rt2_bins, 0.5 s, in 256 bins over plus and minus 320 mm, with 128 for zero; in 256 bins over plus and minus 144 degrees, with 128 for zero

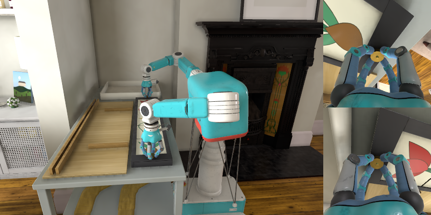R 427 -447 52, 0 1 -100, 48 88 1, 22, tips 0 -18 123, 17 0 123, 0 18 124, -18 0 123. L 405 376 51, 0 0 -100, -97 26 0, 22, tips 0 18 123, 17 0 123, 0 -18 123, -18 0 123. Base. Camera 415 1133 562, -6 -93 -36, -100 7 0

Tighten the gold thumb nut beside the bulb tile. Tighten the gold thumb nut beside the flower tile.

0 127 128 141 128 128 130 154 128 122 128 134 128 128 128 133 128 123 128 128 126 128 141 128 128 130 154 128 134 128 133 128 128 128 122 128 122 128 128 128 128 128
